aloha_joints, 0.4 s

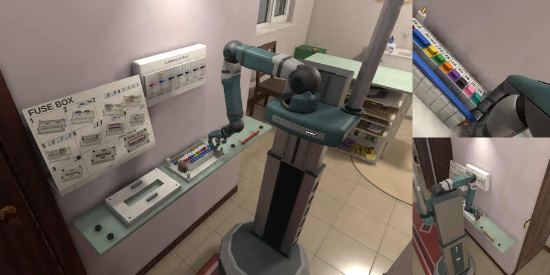R joints 92 78 117 -58 -5, 46 -414 60, -4 -9 -99, 4 -99 9, 4, tips 15 36 124, 21 55 125, 4 55 125. Torso joints 888. Base. Camera 991 342 936, -63 -54 -56, -66 75 3
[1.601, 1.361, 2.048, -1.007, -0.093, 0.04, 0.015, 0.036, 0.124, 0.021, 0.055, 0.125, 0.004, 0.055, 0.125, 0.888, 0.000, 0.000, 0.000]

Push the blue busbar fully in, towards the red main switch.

[1.605, 1.358, 2.055, -1.006, -0.018, 0.00, 0.016, 0.046, 0.121, 0.020, 0.048, 0.123, 0.004, 0.050, 0.124, 0.888, 0.000, 0.000, 0.000]
